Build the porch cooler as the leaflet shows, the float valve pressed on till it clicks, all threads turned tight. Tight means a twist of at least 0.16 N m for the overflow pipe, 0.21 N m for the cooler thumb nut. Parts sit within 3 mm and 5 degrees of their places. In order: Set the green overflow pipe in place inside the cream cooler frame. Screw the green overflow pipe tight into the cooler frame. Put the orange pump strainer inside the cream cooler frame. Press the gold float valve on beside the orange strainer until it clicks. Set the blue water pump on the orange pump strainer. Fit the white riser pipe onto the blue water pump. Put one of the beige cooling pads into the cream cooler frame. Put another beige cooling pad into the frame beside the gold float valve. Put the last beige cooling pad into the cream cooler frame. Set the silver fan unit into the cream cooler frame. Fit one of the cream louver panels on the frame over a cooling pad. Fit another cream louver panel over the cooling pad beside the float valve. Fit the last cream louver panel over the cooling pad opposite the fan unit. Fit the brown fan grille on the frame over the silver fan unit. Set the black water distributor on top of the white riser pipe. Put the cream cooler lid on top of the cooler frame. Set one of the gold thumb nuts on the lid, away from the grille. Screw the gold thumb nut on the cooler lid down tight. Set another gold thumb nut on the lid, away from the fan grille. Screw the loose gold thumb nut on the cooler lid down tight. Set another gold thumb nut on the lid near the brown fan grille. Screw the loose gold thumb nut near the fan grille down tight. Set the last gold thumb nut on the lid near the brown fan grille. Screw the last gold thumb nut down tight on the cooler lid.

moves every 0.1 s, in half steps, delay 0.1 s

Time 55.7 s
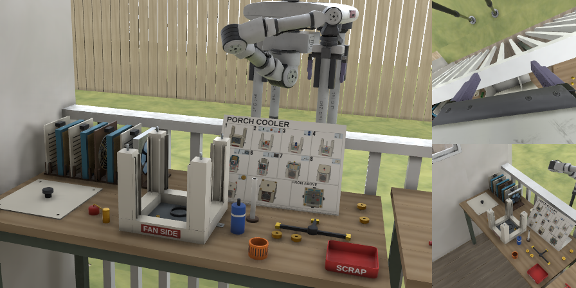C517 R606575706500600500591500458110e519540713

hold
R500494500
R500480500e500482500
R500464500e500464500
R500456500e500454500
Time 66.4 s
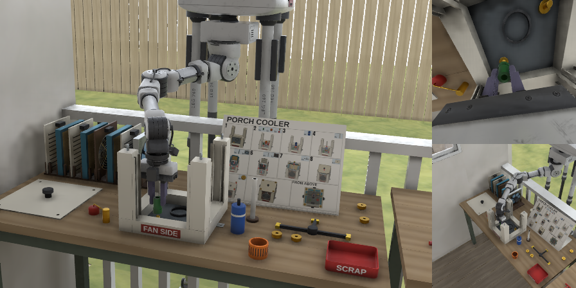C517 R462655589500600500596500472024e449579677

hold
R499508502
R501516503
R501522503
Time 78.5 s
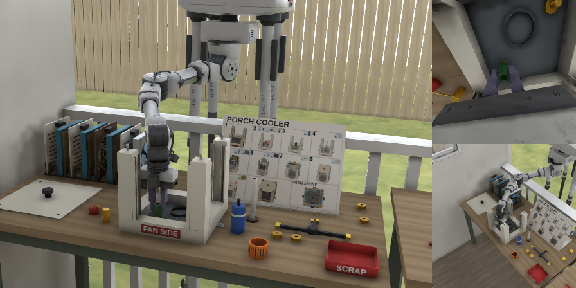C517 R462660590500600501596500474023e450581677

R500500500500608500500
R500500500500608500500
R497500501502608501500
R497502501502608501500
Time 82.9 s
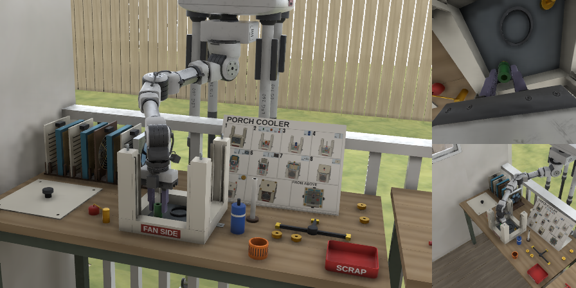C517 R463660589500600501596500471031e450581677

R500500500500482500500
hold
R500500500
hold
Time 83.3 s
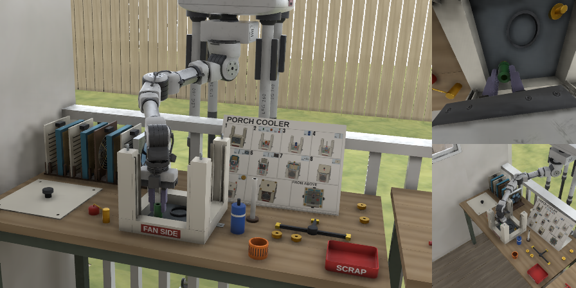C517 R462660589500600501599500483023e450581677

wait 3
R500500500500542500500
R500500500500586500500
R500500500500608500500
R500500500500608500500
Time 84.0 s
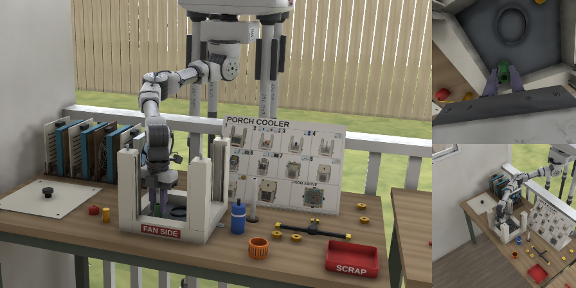C517 R463660589500600501585500448023e450581677

R500500500500608500500
R499500502502608501500
R499500502502608501500
R499500502500604500500
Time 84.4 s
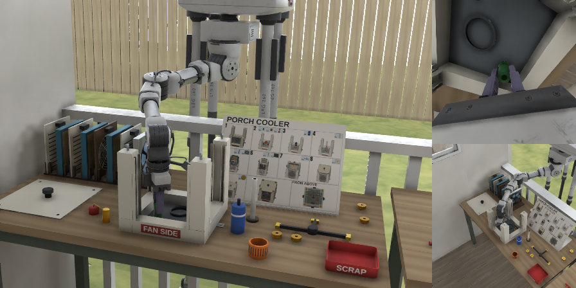C517 R463660589500600501526501403023e450581677

R498500504500586500500e497508503
R498500504502562501510
R498500504501536498508
R498500504500510500500
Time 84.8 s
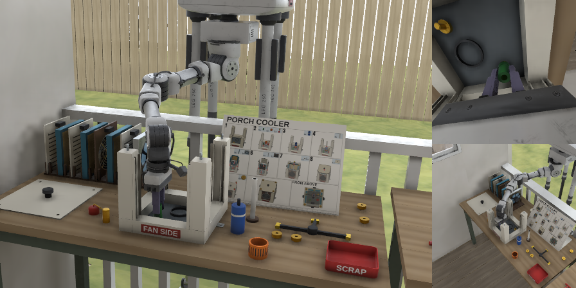C517 R463660589500600501475500403023e450582677

R498500504500464500500
R500500500500420500500
R500500500500396500500
R500500500500392500500
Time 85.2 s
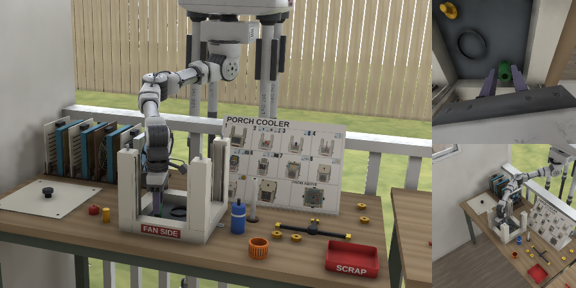C517 R462660590500600501495500400031e450582677

R500500500500392500500
R500500500500392500500
R500500500500392500500
R500500500500396500500
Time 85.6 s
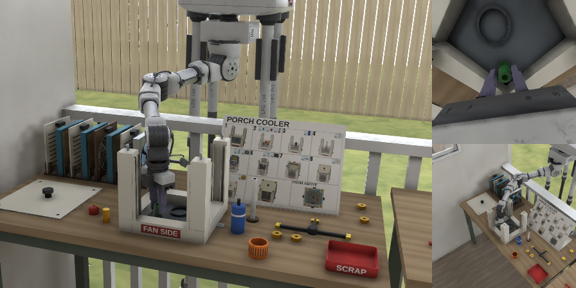C517 R462660590500600501572501431031e450582677

R500500500500414500500
R500500500500438500487
R500500500500464500500
R500500500500490500500
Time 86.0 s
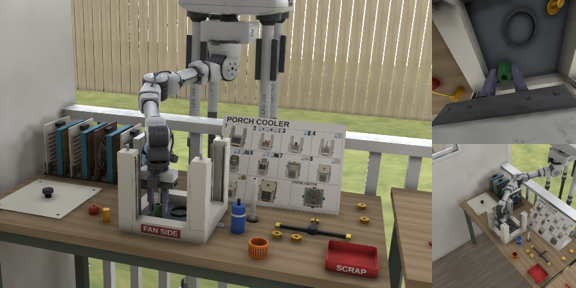C517 R462660589500600501597500475031e450582677

R500500500500538500500
R500500500500580500500
R500500500500604500500
R500500500500608500500
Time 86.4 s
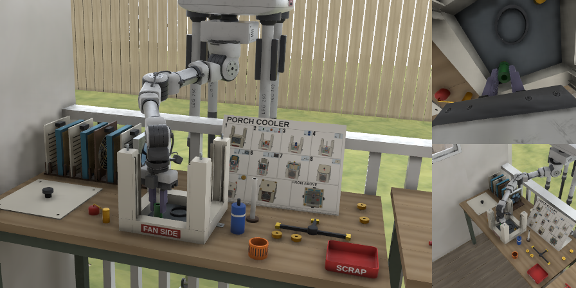C517 R463660589500600501585500448024e450582677

R500500500500608500500
R499500502502608501500
R497500501502608501500
R497500501502606501500
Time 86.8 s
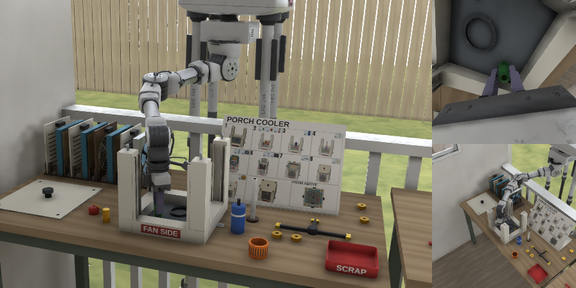C517 R463660589500600501526501403024e450581677

R498500504500586500500
R498500504500562500510
R498500504503536499507
R498500504502510501500
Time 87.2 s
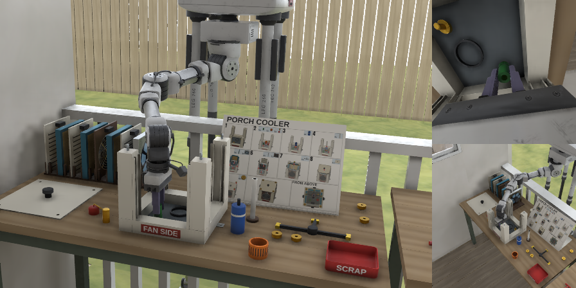C517 R463660589500600500472500404024e450581677

R498500504500464500500
R499500502500420500500
R500500500500396500500
R502500501500392500500
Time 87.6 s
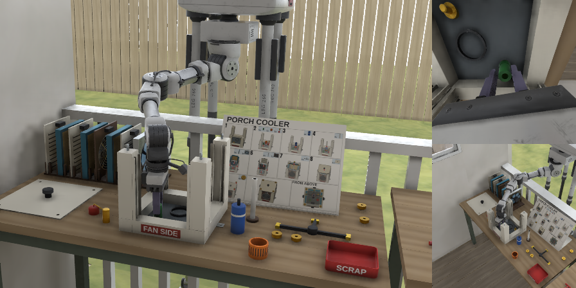C517 R462660590500600501504501400031e450581677

R500500500500392500500
R500500500500392500500
R500500500500392500500
R500500500500396500500
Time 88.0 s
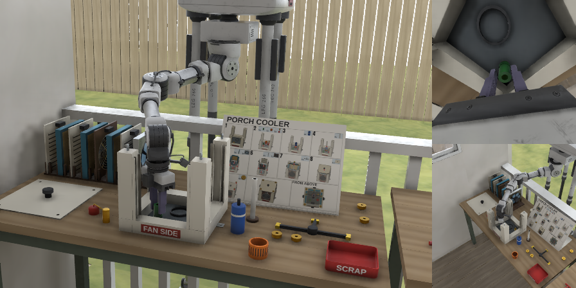C517 R462660590500600501572501431031e450581677

R500500500500414500500
R500500500500438500488
R500500500500464500500
R500500500500482500500
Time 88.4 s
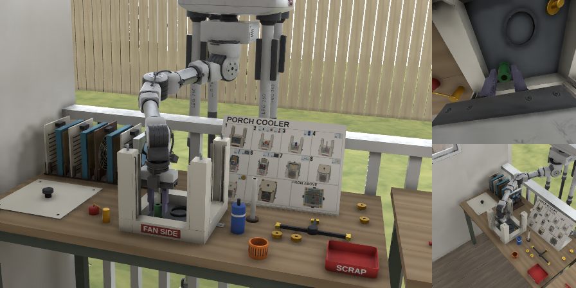C517 R462660590500600501597500475031e450581677

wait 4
R500500500500500500494
hold
hold
R500500500500542500500
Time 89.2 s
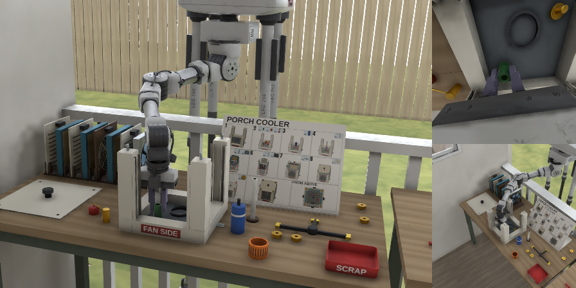C517 R462660590500600501599500483024e450581677

R500500500500586500500
R500500500500608500500
R500500500500608500500e499510502
R500500500500608500500
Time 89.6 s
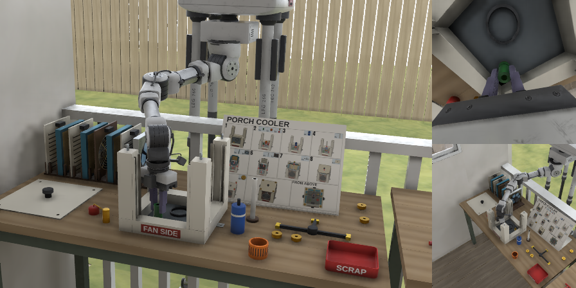C517 R463660589500600501574501433024e450581677

R497500501500608500500
R497500501502608501500
R497500501503604499500
R498500504501586498500
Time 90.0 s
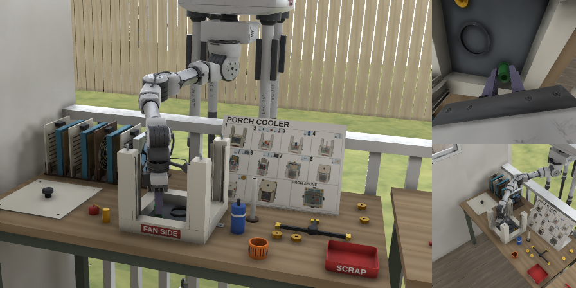C517 R463661589500600501517501401024e450582677

R498500504500562500510
R498500504502536501507
R498500504502512501500
R498500505500464500500
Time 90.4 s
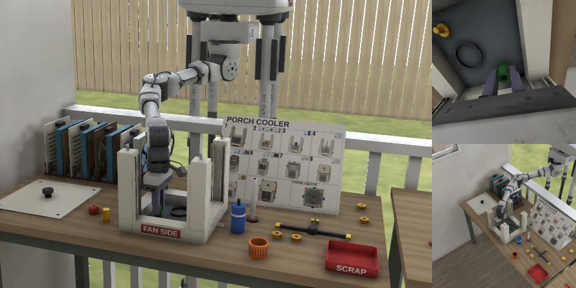C517 R463661589500600501469500405024e450582677

R499500502500420500500
R500500500500396500500
R501500498500392500500
R498500499500392500500
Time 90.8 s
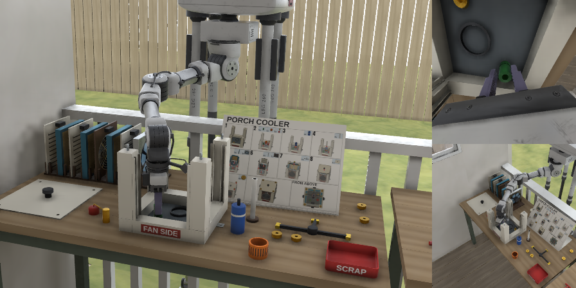C517 R463661590500600501523501403031e450582677

R500500500500392500500
R502500501500392500500
R500500500500396500500
R500500500500414500500
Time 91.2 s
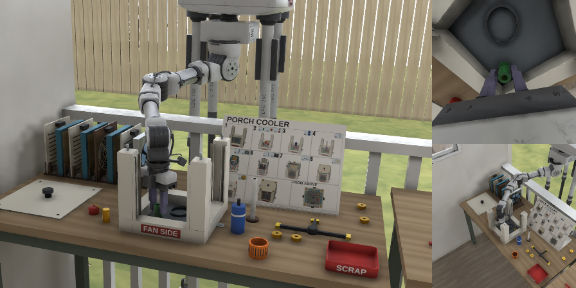C517 R463661590500600501584501445031e450582677

R500500500500438500488
R500500500500464500500
R500500500500490500500
R500500500500536500500
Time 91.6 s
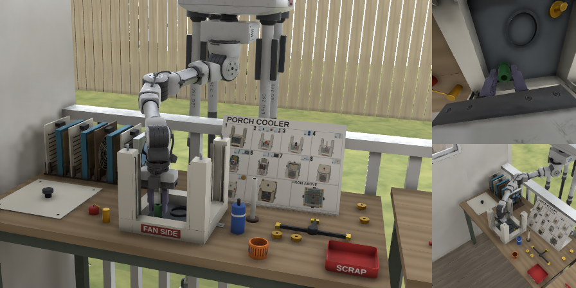C517 R462661590500600501598500481031e450582677

R500500500500580500500
R500500500500604500500
R500500500500608500500
R500500500500608500494
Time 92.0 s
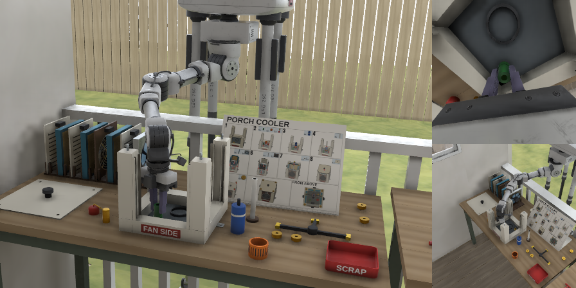C517 R463661589500600501574501433024e450582677

R497500501500608500500
R497500501500610500500
R497500501503606499500
R498500504503586499500
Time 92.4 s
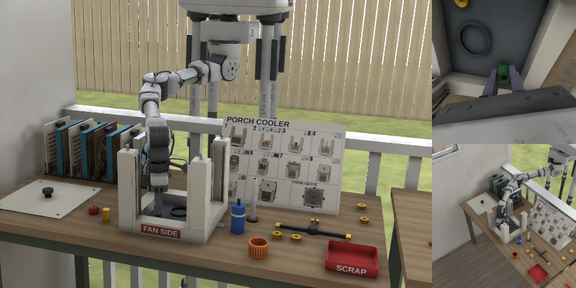C517 R463661589500600500507500400024e450582677

R498500504500562500510
R498500504500536500507
R498500504500510500500
R498500504502464501500
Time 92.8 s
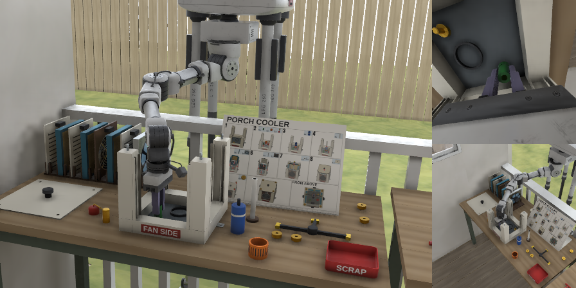C517 R463661589500600500469500405026e450582677

R499500502500420500500
R500500500500396500500
R500500500500392500500
R500498500500392500500
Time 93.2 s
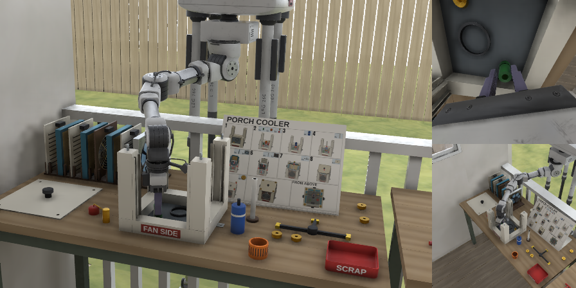C517 R462661590500600501523501403031e450582677

R500500500500392500500
R500500500500392500500
R500500500500394500500
R500500500500414500500
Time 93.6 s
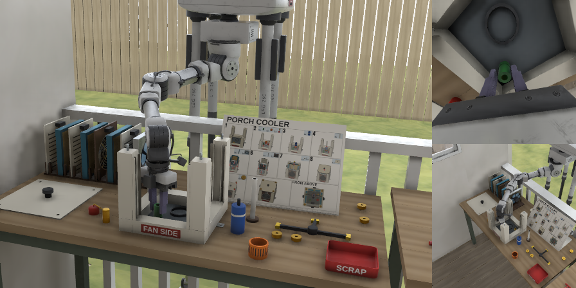C517 R462661589500600501584501445031e450581677

R500500500500438500488
R500500500500464500500
R500500500500484500500
hold
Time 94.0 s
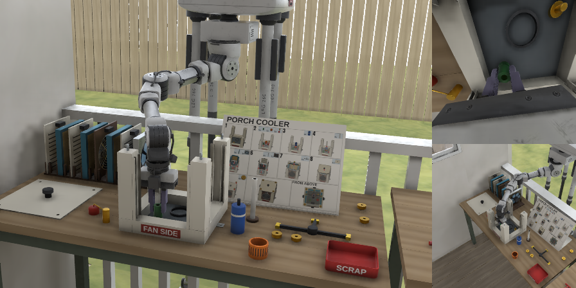C517 R462661590500600501598500482024e450581677

R500500500500498500500
R500500500500500500495
R500500500500500500500
hold
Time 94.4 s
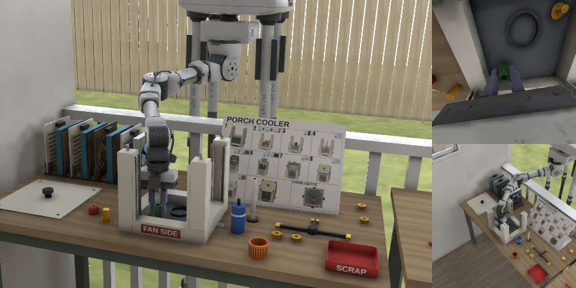C517 R462661590500600501599500483023e450581677

hold
R500500500500542500500
R500500500500584500500
R500500500500606500500
R500500500500608500500
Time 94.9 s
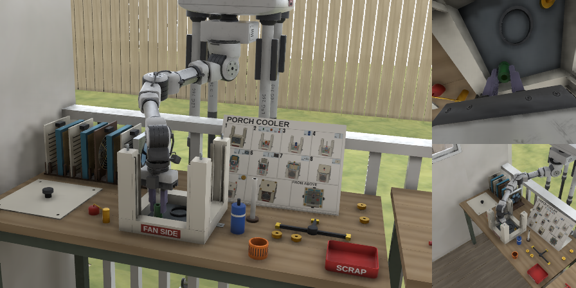C517 R463661589500600501590501456023e450581677

R500500500500610500500e499508502
R499500502500610500500
R497500501501608498500
R497500501501604498500
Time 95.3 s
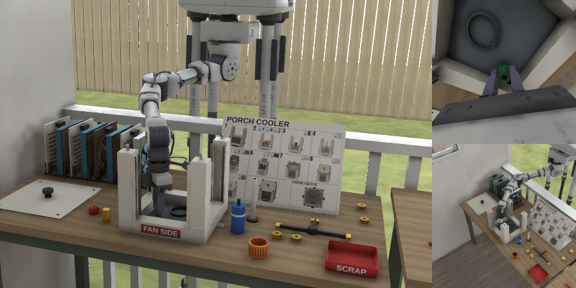C517 R463661589500600500535500406023e450582677

R498500504502586501500
R498500504502562501510
R498500504502536501508
R498500504502510501500
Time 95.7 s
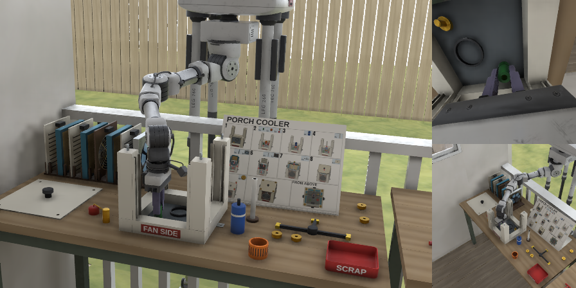C517 R463661589500600500475500403023e450582677

R498500504500464500500
R500500500500420500500
R500500500500396500500
R500500500500392500500
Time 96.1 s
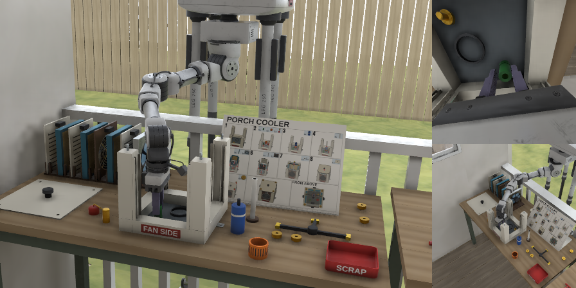C517 R462661590500600501495501400031e450582677

R500500500500392500500
R500500500500392500500
R500500500500392500500
R500500500500396500500
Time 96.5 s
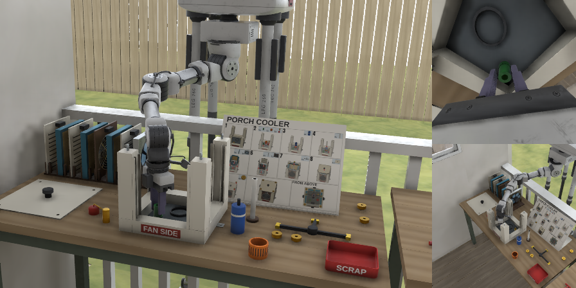C517 R462661589500600501565501424031e450582677

R500500500500414500500
R500500500500438500487
R500500500500464500500
R500500500500484500500
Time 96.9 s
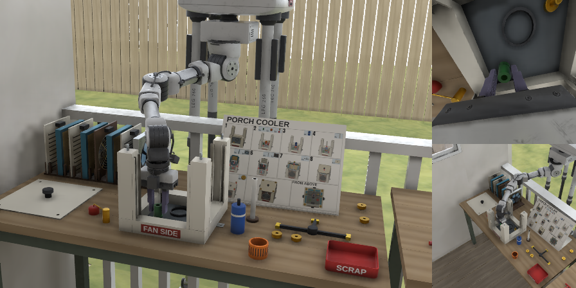C517 R462661590500600501597500475031e450582677

R500500500500494500500
hold
hold
hold
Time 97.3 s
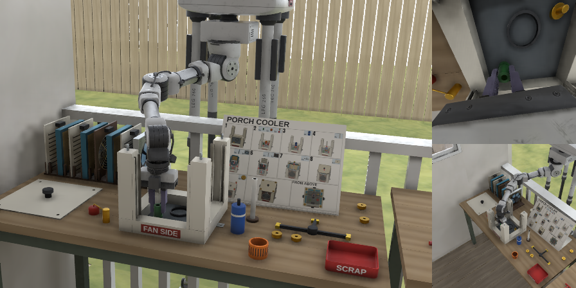C517 R462661590500600501599500483023e450582677

hold
R500500500500546500500
R500500500500590500500
R500500500500612500500
R500500500500614500500
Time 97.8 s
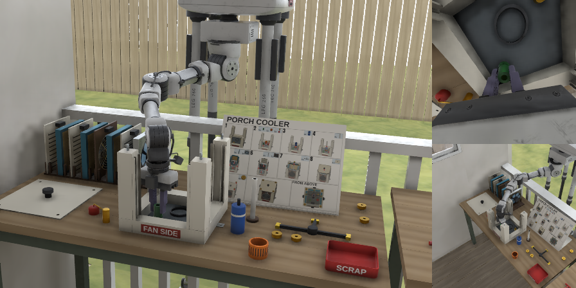C517 R463661589500600501585501447023e450582677

R500500500500616500500
R498500499500610500500
R497500501501572498500
R497500501501530498500
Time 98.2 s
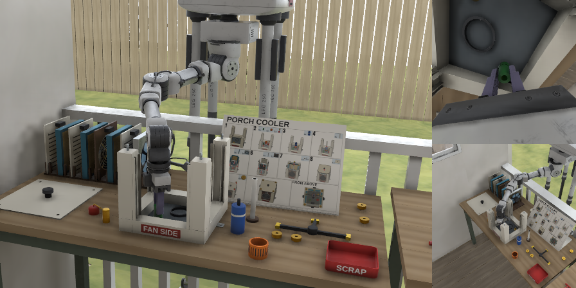C517 R463661589499600501525501403024e450582677

hold
hold
R497500503500530500500
R497500503500554500500
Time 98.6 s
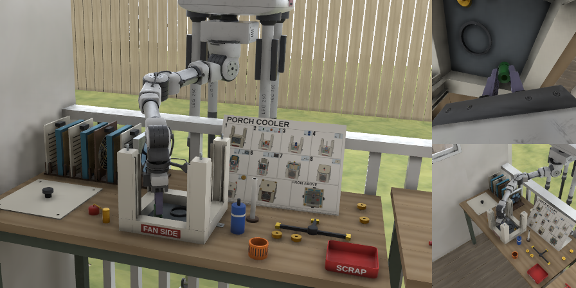C517 R463661589500600501519501402023e450582677

R495500502500546500500
hold
hold
hold
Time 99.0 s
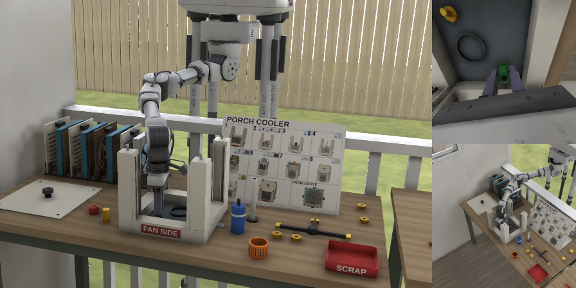C517 R463661589501600500495500400024e450582677

R494500504501502503510
R494500504501502503508
hold
hold
R497500503500502500500
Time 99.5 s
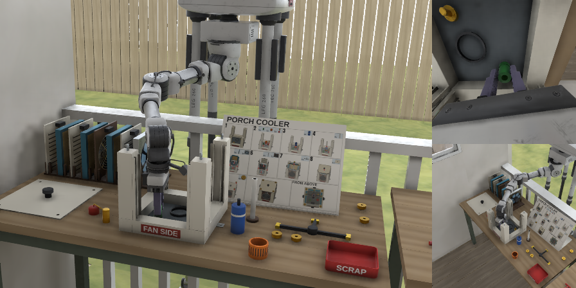C517 R462661589500600501494501400032e450582677

hold
hold
hold
hold
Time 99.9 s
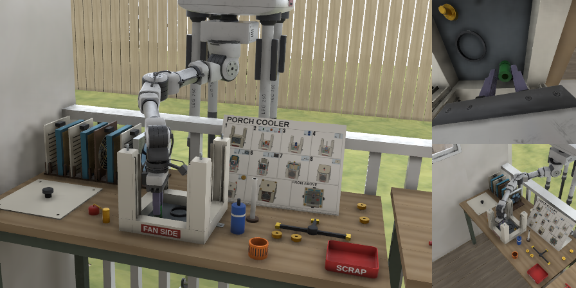C517 R462661590500600501493501400032e450582677

hold
R500474500
R500444500
R498408499
R500386500500500500536
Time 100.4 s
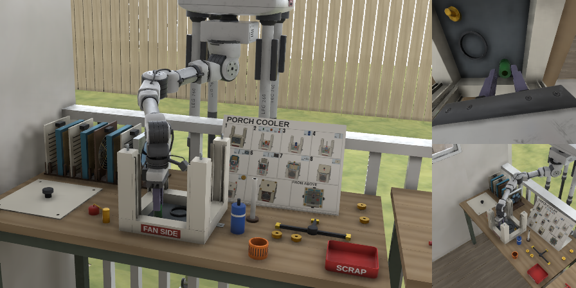C517 R462656589500600501493501400032e449579677

R501372498
R506372496500504500500
R516374488497512501500
R531378479492522503500
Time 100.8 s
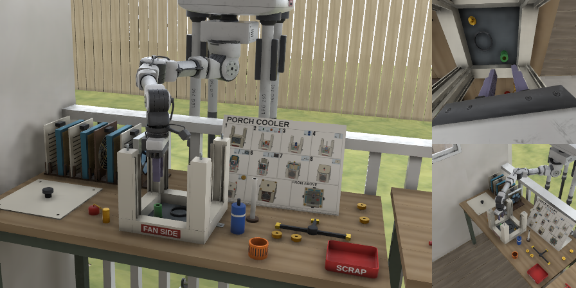C517 R463631589500600500492500400040e447566679

R550392467486536502500
R569410454479548502500e530460483
R587436443474560499500
R598456432470568498500
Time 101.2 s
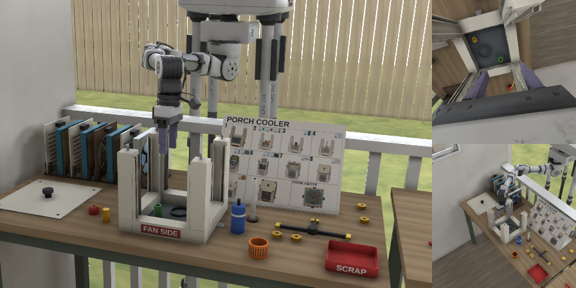C517 R472609583497600491469491405068e452555676

R605476427467574492500
R610486426464576488500
R610496426461576485500
R610498426461574480500
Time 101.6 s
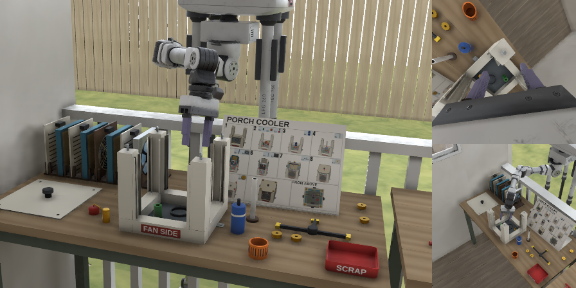C517 R493602569492595471427475436068e463551669

R607504427460570476500
R604512430459566473500
R597530436461560474500
R587548443466552474500
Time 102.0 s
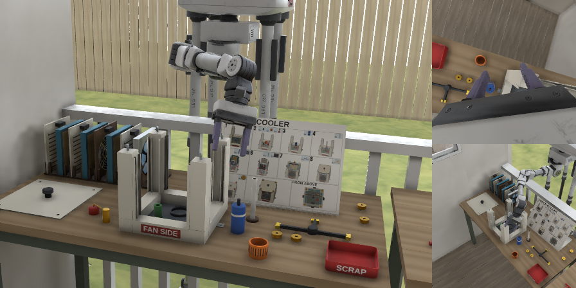C517 R513602556487588454405475480068e478553661

R572572451471542476500
R557594462476534480500
R538614473482524486500
R523626484489514491500
